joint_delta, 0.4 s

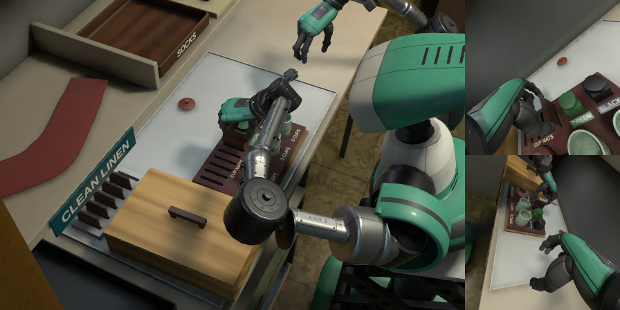R joints -7 80 60 121 117 -89 -23, 412 -322 958, 0 0 -100, 58 82 0, 62, tips 15 8 124, 24 85 125, 6 85 125, -10 40 66, -22 39 59. L joints 133 28 -97 116 67 -81 87, 528 -17 903, 12 0 -99, -99 9 -12, 38, tips 15 -10 124, 15 -81 125, 6 -45 63, -10 -43 56, -22 -42 51. Torso joints 102. Base. Camera 202 840 1866, 24 -61 -76, -93 -36 0

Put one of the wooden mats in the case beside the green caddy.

R500500500500500500500501t500500500i500500500m500499500r500500500l500500500 L496500497503494502505485t501477497i502522496m500500500r500500500l501501501 B500500500
